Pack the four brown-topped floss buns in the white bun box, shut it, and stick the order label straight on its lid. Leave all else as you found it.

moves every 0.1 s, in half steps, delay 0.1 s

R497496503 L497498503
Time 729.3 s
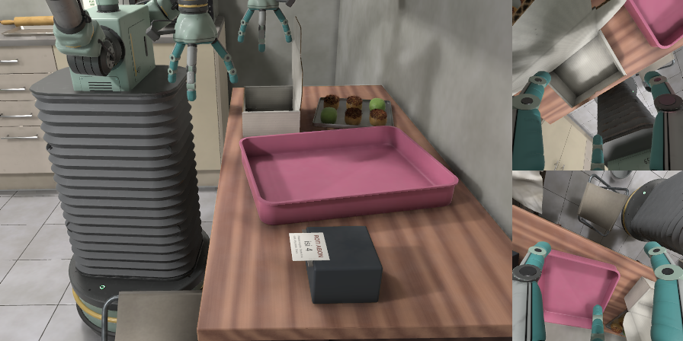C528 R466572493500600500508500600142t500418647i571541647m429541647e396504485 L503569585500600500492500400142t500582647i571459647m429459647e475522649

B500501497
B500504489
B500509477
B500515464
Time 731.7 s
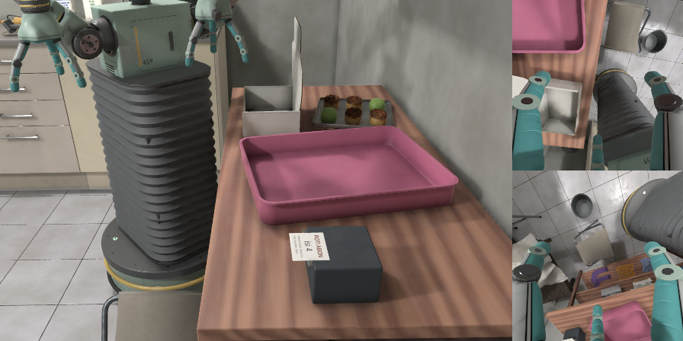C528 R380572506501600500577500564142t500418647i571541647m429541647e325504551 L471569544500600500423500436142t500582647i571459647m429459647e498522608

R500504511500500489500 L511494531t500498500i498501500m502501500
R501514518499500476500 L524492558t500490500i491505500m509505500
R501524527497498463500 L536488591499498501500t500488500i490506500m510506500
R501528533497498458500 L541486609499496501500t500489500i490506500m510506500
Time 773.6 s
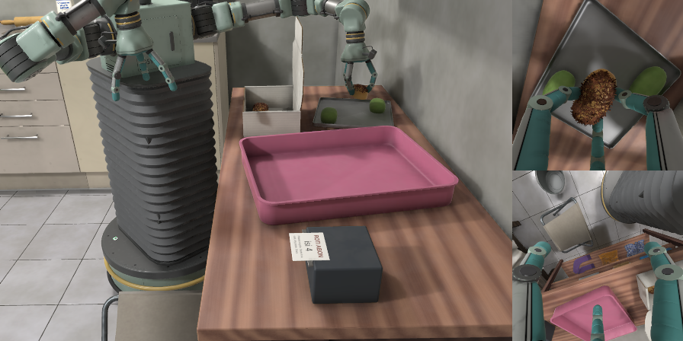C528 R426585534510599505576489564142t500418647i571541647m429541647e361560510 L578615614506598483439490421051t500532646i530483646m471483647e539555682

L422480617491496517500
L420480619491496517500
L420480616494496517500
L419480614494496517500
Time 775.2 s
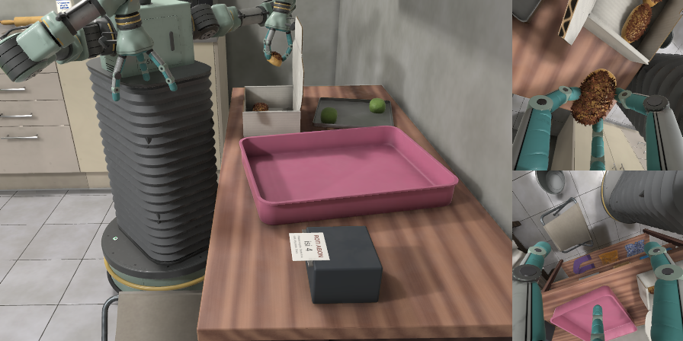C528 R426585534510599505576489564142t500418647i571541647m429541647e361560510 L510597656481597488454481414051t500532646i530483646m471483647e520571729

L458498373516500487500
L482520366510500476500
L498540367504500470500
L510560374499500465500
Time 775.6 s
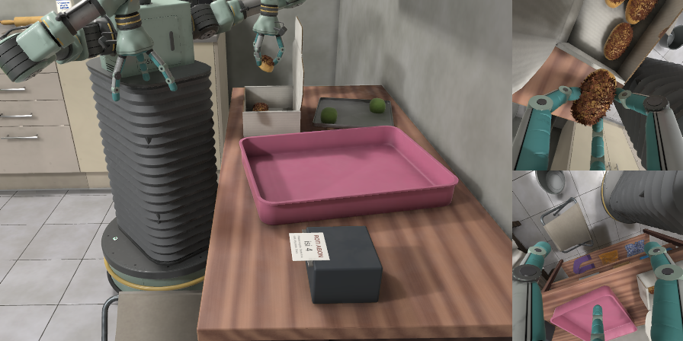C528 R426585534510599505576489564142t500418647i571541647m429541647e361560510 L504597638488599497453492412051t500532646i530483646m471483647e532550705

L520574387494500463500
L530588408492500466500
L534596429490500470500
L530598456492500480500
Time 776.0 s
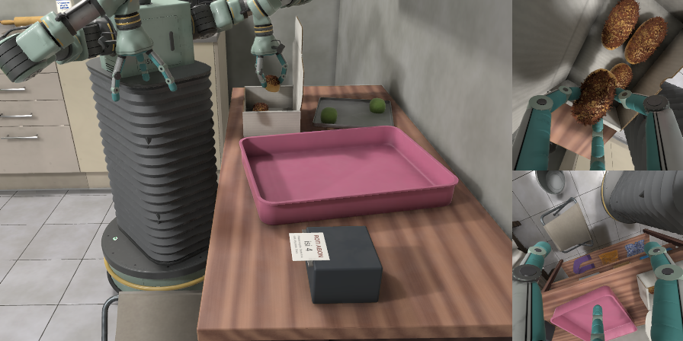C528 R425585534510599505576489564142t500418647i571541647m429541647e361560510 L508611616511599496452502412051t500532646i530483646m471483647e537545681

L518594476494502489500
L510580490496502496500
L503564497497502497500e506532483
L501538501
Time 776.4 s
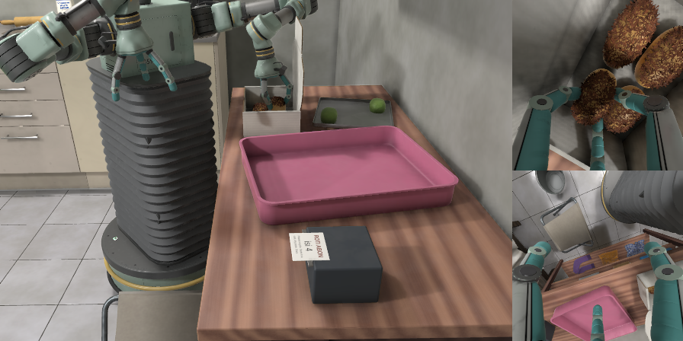C528 R426585534510599505576489564142t500418647i571541647m429541647e361560510 L512625612518598493452503412051t500532646i530483646m471483647e539553673

hold
hold
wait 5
L501498501
hold
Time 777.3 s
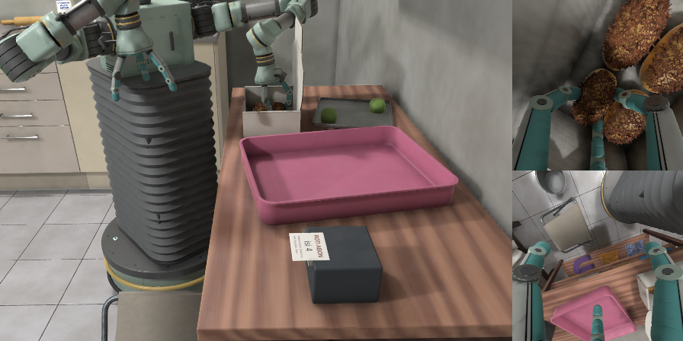C528 R425585534510599505576489564142t500418647i571541647m429541647e361560510 L512630612519598493452503413051t500532646i530483646m471483647e540555672

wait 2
Lt500499500
Lt500502500i501499500m498499500
Lt500507500i505497500m495497500
Lt500510500i507496500m492496500
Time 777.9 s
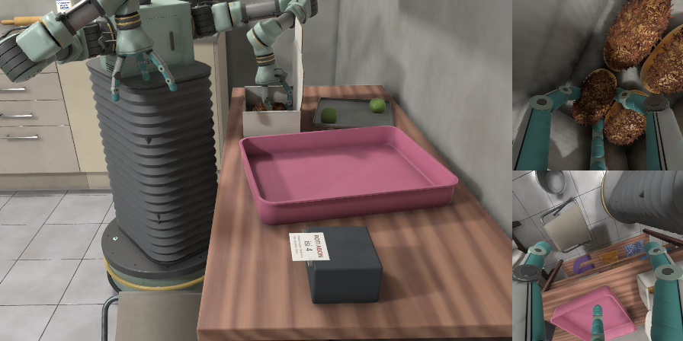C528 R425585534510599505576489564142t500418647i571541647m429541647e361560510 L513631612519598493452503413051t500532646i530483646m471483647e540555673

Lt500508500i506496500m494496500
Lm495497500
Li502499500m496497500
L497498503
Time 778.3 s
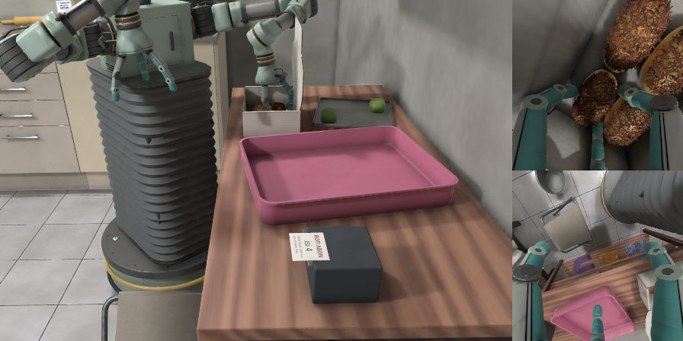C528 R425585534510599505576489564142t500418647i571541647m429541647e361560510 L513631612519598493452503413068t500542646i536479646m464479647e540555673

L497494503
L497472503
L499444501
L497420500
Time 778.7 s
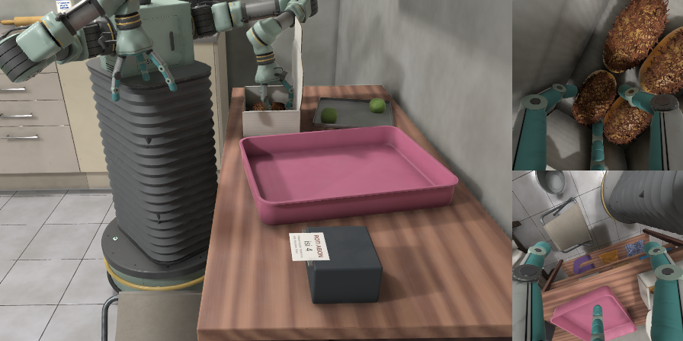C528 R426585534510599505576489564142t500418647i571541647m429541647e361560510 L513628612519598493452503413070t500543646i537479646m462478647e540554673

L496408501
L490402501m501501500
L482398501
L466396500
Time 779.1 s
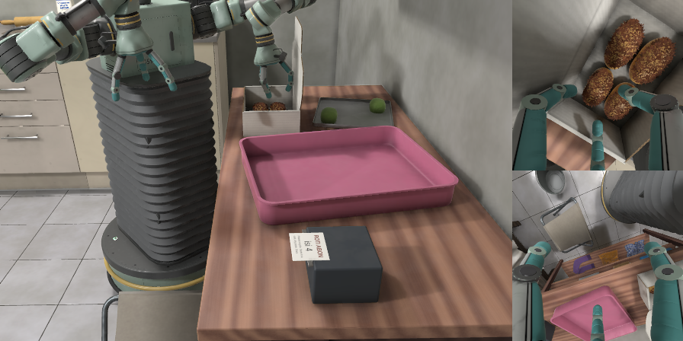C528 R425585534510599505576489564142t500418647i571541647m429541647e361560510 L512613612519598492452502413070t500543646i537479646m462478647e538546675

L455398500
L453412501
L459432501
L473460501
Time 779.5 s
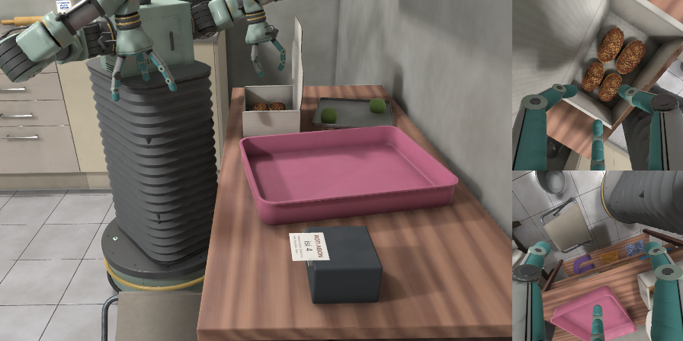C528 R425585534510599505576489564142t500418647i571541647m429541647e361560510 L505596612519598492452503413070t500543646i537479646m462478647e535536674

hold
hold
hold
B500500501
B497497509
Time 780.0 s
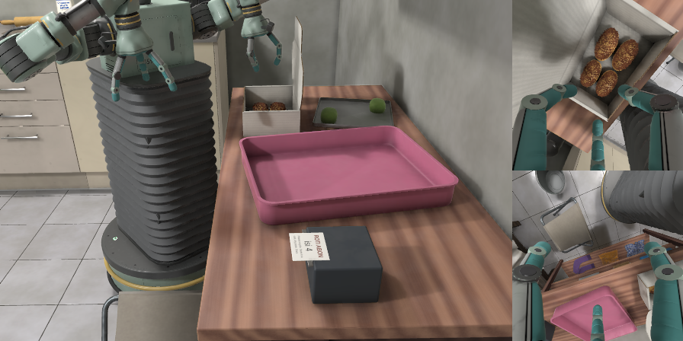C528 R426585534510599505576489564142t500418647i571541647m429541647e361560510 L502593612519598493452503413070t500543646i537479646m462478647e533533672

B491493524
B485487542
B481483557
B478479567
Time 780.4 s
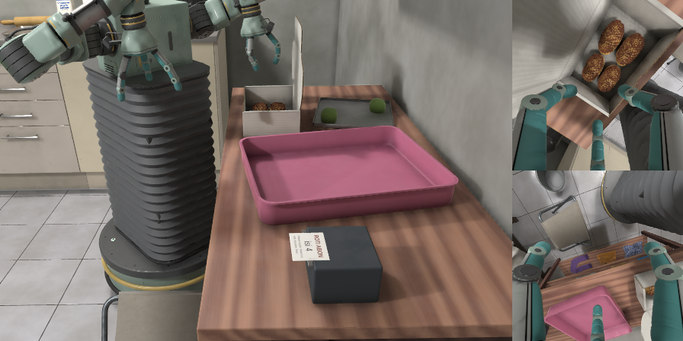C528 R428586535510599506573489567142t500418647i571541647m429541647e365560509 L502593616519598494455503411070t500543646i537479646m462478647e528533681

B476478571
B477479569
B479481562
B483485551
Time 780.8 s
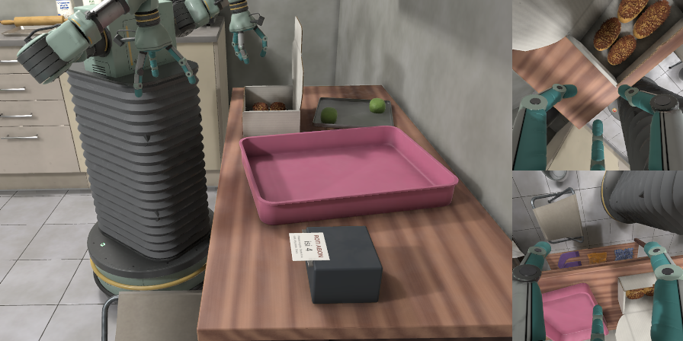C528 R435585545509599507557489581142t500418647i571541647m429541647e379560506 L490593640520598497475503403070t500543646i537479646m462478647e506533706

B488490535
B495495517
hold
hold
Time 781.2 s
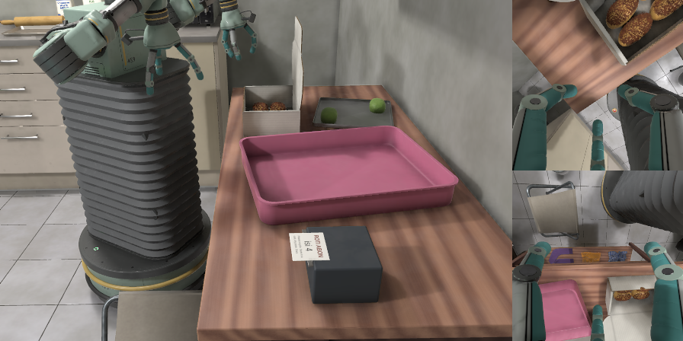C528 R439585550508599508548489587142t500418647i571541647m429541647e388560505 L483593650520598500485503401070t500543646i537479646m462478647e491533718

hold
hold
hold
hold
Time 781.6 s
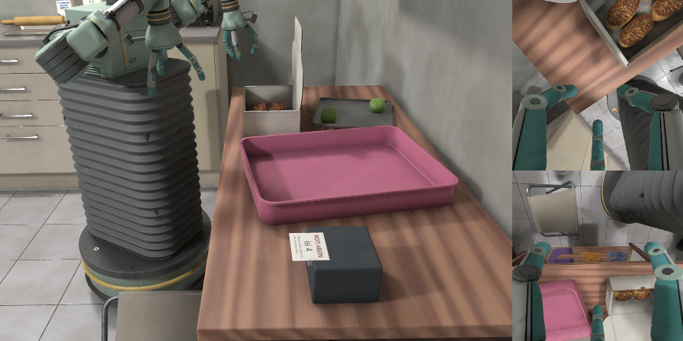C528 R440586550508599508548489587142t500418647i571541647m429541647e388560505 L484593650520598500485503401070t500543646i537479646m462478647e492533718

hold
hold
R520498503494488500500t500507500i494496500m506496500 L510492499493492504500t500508500i507496500m494496500
R541496507489476500500t500512500i490494500m510494500 L520484500489482508500t500511500i509495500m491495500
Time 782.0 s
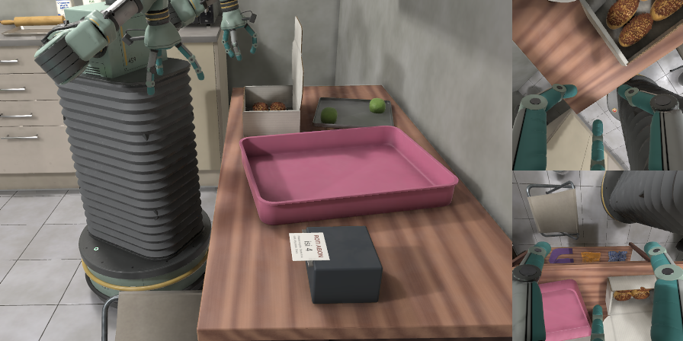C528 R439585550508599508548489587142t500418647i571541647m429541647e387560505 L484593650520598500486503401070t500543646i537479646m462478647e492533718

R561494510484466499500t500511500i490494500m510494500 L531478500482474513500
R569494513482464499500t500509499i491495499m509495499 L537478500482472515500i505497500
R572494510480462497500t500506500i491495500m509495500 L538476499480472514500
R571494509480460497500t500505500i490495500m510495500 L537476497480472514500
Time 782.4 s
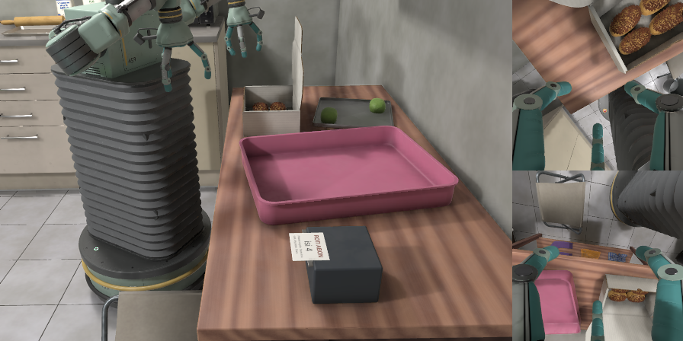C528 R448585551507600502533496594121t500431647i559534647m441534647e395555509 L488590650514599493498494400089t500553646i545474646m454474647e491536723

R569494507482460499500t500506500i490494500m510494500 L534474497480470514500
R571494509482462499500t500507500i496498500m504498500 L534476497482470515500
R571494509482462499500t500508500i496498500m504498500 L537474497482470515500
R571494509480462497500t500508500i498499500m502499500 L540476497480470514500
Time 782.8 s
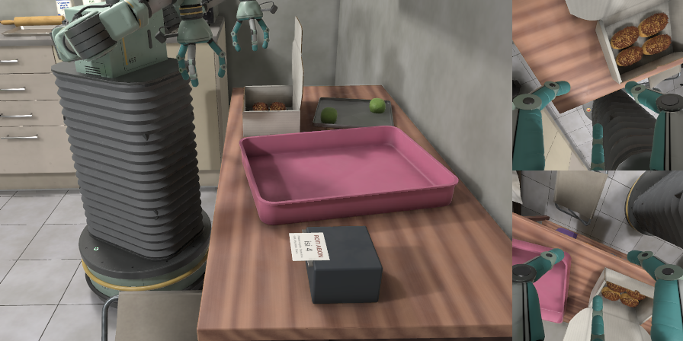C528 R461584552508599492510507599100t500439647i549528647m451528647e404549515 L495586649507598484517483403091t500553646i546473647m454474647e490540728

R571494509480462497500t500503500i489494499m511494499 L538476499480470514500
R571494509479462499500t500499500i499499500m501499500 L537476497480472514500
R571494509479460499500t500499500i498498500m502498500 L537474497479472515500
R569494507480460500500t500502500i504502500m496502500 L538474496479472515500
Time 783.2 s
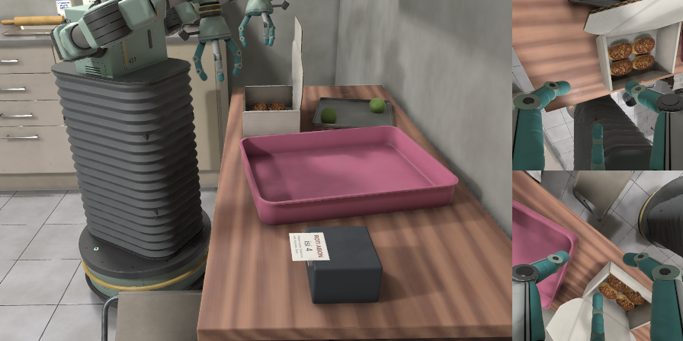C528 R474584553512598483487519597087t500444647i542525646m458525646e413544522 L502583648502596473536474410091t500553646i546473647m454474647e489543731

R569494507482462499500 L538476499480470517500
R569494507482462499500 L540476497482470515500
R569494507480462497500 L538478496482470515500
R569494507479462499500 L540480494482470515500
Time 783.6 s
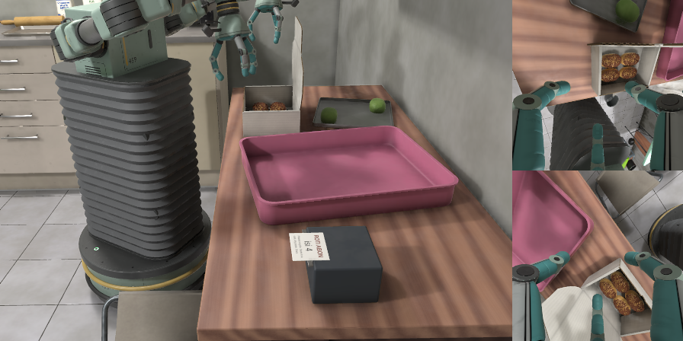C528 R487583554517595475465530589091t500446647i546526646m454526646e420540530 L509579647498592461554468422091t500553646i546473647m454474647e489546733

R569494507479462499500 L542482494482472515500
R569494507479462499500 L545486494482472515500
R569496507480460500500 L548492492480470517500
R569498507480460500500 L550496490482470518500
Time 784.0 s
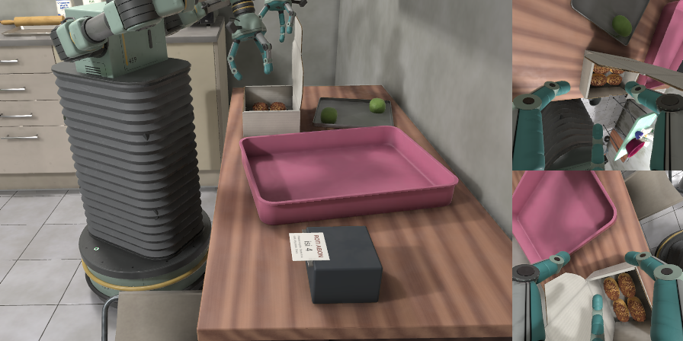C528 R499583555522592468448539576091t500446647i546526646m454526646e427538538 L516576646497588452568467434091t500553646i546473647m454474647e489549734

R569500510480460500500 L551500486482470518500
R569504510480462497500 L552504482483470517500
R565508512482466499500 L550506479484474516500
R555512510484470499500 L544506479487478513500e513508482
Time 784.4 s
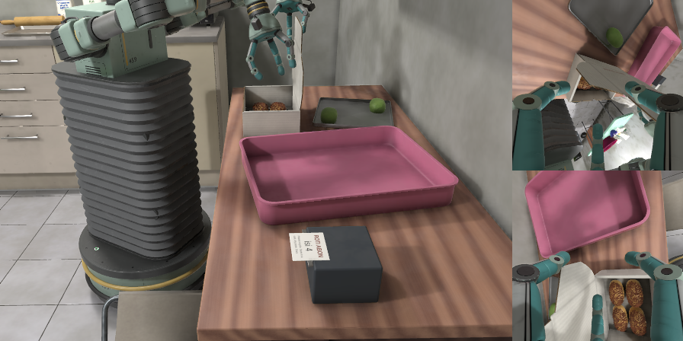C528 R513583557531588463430547553091t500446647i546526646m454526646e433539546 L526576644497581441583469454091t500553646i546473647m454474647e490552733

R534510509 L527504485491486508500
R514504503496490499500
R500498500
hold
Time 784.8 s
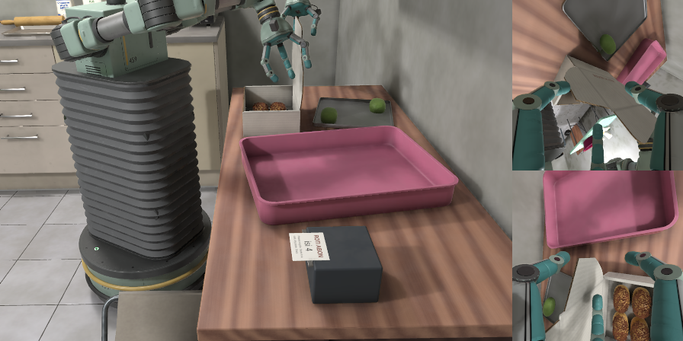C528 R522585558536585462424551540091t500446647i546526646m454526646e436541550 L533577641498577436589473464091t500553646i546473647m454474647e492553731

hold
hold
hold
R506516503496494501500 L504504482496494504500
R513532507493488501500 L510510465494488508500
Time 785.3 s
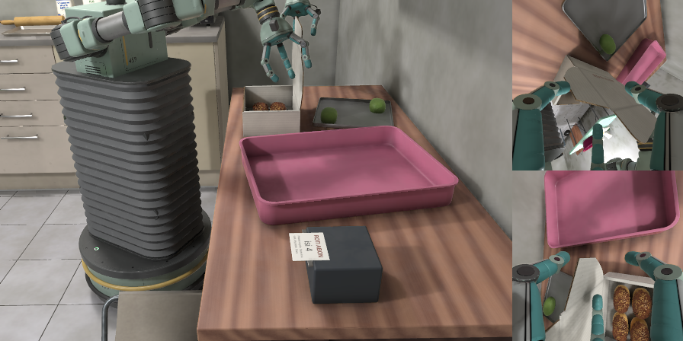C528 R522585558537585462424551539091t500446647i546526646m454526646e436541550 L533577641498577436589472465091t500553646i546473647m454474647e492553731

R516546513493488501500 L511518455494490508500
R511544514497494500500e516542510 L510518459497492506500
R503532514501504496500 L504512476499492504500
R496518516506514492500 L501504490500484506500
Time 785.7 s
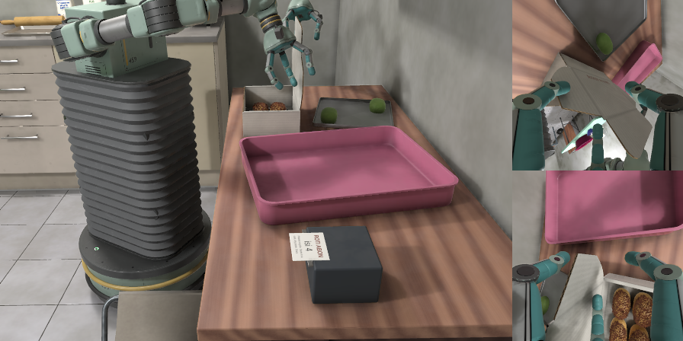C528 R524590560538584461421551534091t500446647i546526646m454526646e438546551 L535579635498575434592475470091t500553646i546473647m454474647e494554727

R491504514507526487500 L497498500500476508500
R490500513510532484500 L496496501501468510500
R490498513510532484500e506492514 L493496501504466513500
R489498508511530489500 L490496499508466514500
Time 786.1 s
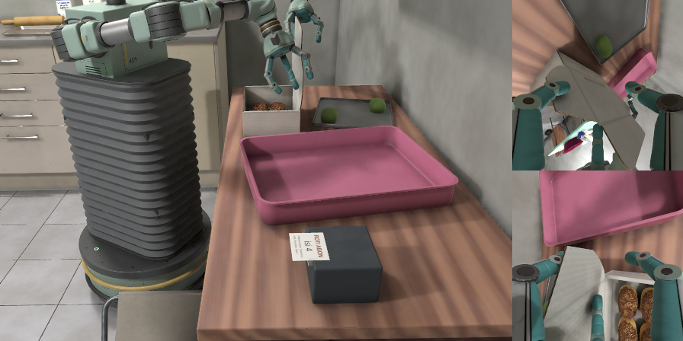C528 R524594562539583460427554542091t500446647i546526646m454526646e439549552 L536581633502575434596479479091t500553646i546473647m454474647e494555728

R486496508511528492500 L484496496511468514500
R484496507511528492500 L482496496514468511500
R484496510513528490500t500501500m497498500 L480496494513468510500m500501500
R483496511514528489500m496498500 L480496494510466510500
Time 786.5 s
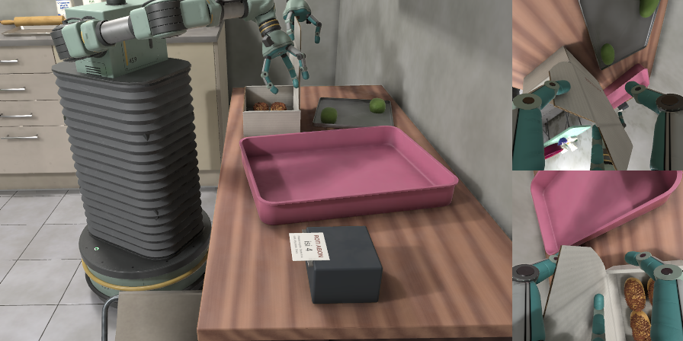C528 R522594564536583458442555560090t500446647i546526646m456528646e439547553 L534581633510579440599488501092t500553646i547475647m454472647e493552727

R483494514516530487500m495498500 L480496494506466511500
R483494517516530487500m493498500 L480496494504466510500i498497500m500503500
R486494520516532484500t500503499m492497500e501494507 L480498494503468511500i498496500m499504500
R484494521514532483500t500503500 L482498493501468510500e501486490
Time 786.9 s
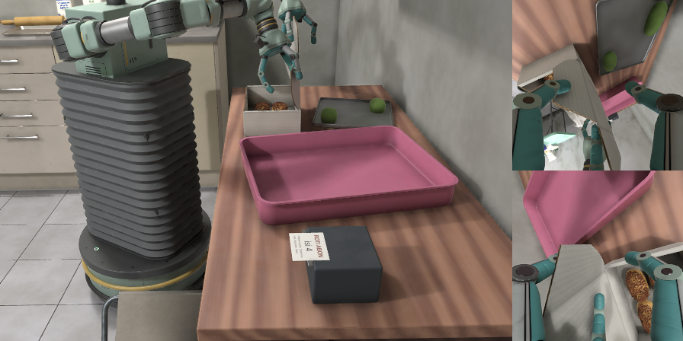C528 R520594566535585460456553573090t500445647i546526646m458528646e439547553 L531581633516582446598494520091t500553646i547476647m454471647e493550727

R486496525510534479500m491497500 L483500489499468513500i498495500m499504500
R484498527509536477500m491498500 L483500483497468514500
R486500528504530479500m491498500e507496516 L483500480494476514500i498494500
R487500527503520483500t500503500e504488516 L483500480494486511500
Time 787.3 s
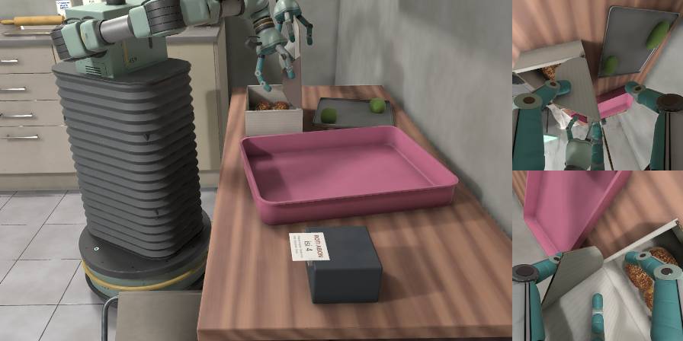C528 R518594570536584458477551583090t500446647i546526646m455526647e439546553 L529581631520584449593500538090t500553646i547475647m454474646e493548726

R487498524e503492511 L485498479493500504500m499501500
R486498523501500496500m495501499e503500506 L483496477493512499500i497496500
R486498520501496499500t500502500m496502499 L485494473493524496500m500499500
R487498518503492500500 L485494473493532493500m500498500
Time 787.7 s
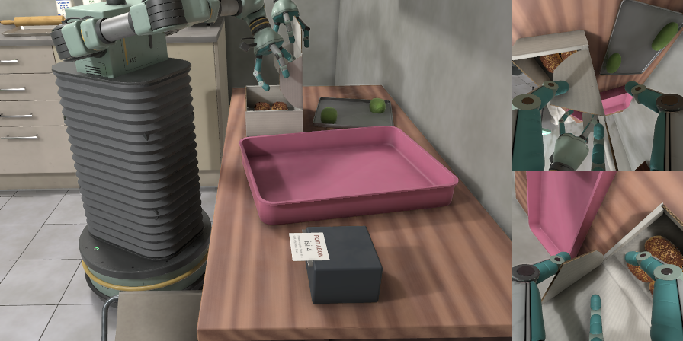C528 R516594574538581456488551585091t500447647i546526646m451524647e439544555 L527582629519583448591505542092t500553646i548472647m454475646e494549724

R489498517503490500500t500501500m500501500 L485492473493540490500i496498500
R487498516503488500500m504501500 L485492476492542489500i495499500
R487500513500488500500m505501500 L483492477492544486500i495500500
R484500510500486500500m505501500 L482494482492542486500i495501500
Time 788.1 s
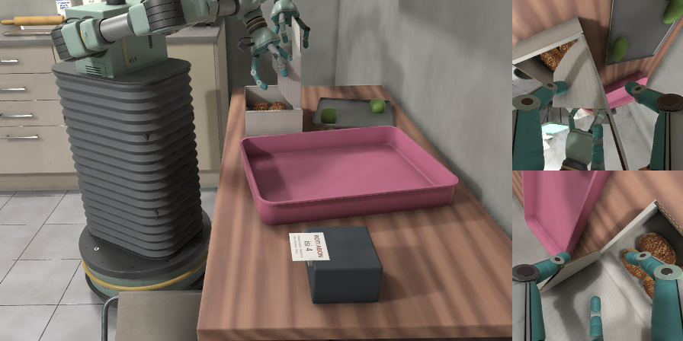C528 R515594578540582459484550585093t500447647i546526646m448526646e439544553 L525581624512580441597502522093t500553646i548471647m454474646e495550723

R483500506499486501500 L479496487493538484500
R480502503497486503500 L475498491492534483500i495502500
R476506499496486504500 L469502494492530480500i495503500
R470512496494486506500t500501500 L463506497490528479500
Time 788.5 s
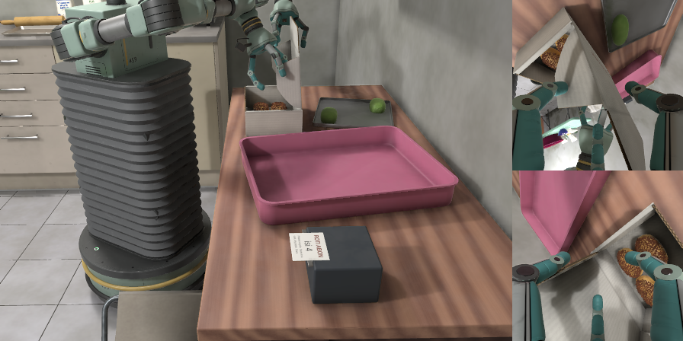C528 R512595579543582463476550583091t500447646i546526646m453527646e437544551 L521580621502576435600493495092t500553646i547470647m454474646e496553723

R466520494494484506500 L456510498489526480500i495503500
R463524491491482506500 L453514501487526479500
R462526487490480507500 L453518501487526479500
R462524487490478507500 L456520501486526477500i498501500
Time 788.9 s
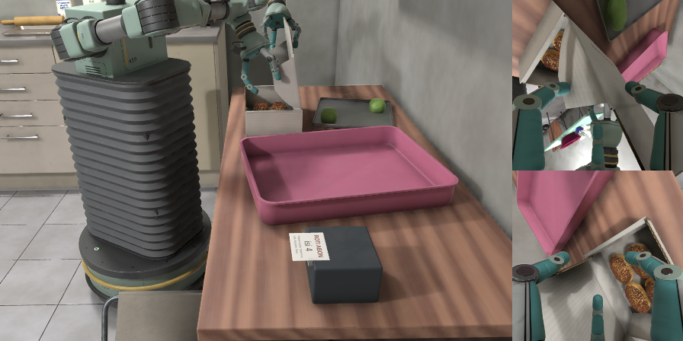C528 R507598579544582464466552578091t500447646i546526646m453527646e435545546 L514582621500572430596480480090t500553646i544473646m454474646e494556727

R459524487489476508500 L460526503487528479500
R458526489486474508500 L462530504486528477500i500501500
R456524487486470508500 L466532503487528479500
R458520486486468508500 L469534503489528480500t500497500i501501500
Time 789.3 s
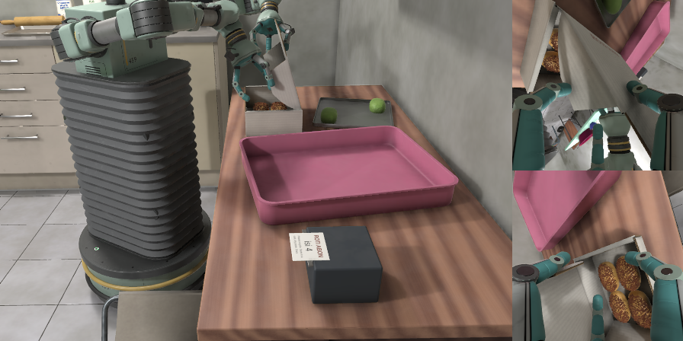C528 R501603577545582465453555569091t500447646i546526646m453527646e432545541 L508586621498566425587465467090t500556646i543473646m454474646e492561732

R460514486487466507500 L473532501494528483500i502501500
R465508484489464506500 L476528501500526483500t500495501i502501501
R468504487490460504500t500500501 L479524499504526482500i502501501
R470502487490456501500 L480522497509524480500t500495501
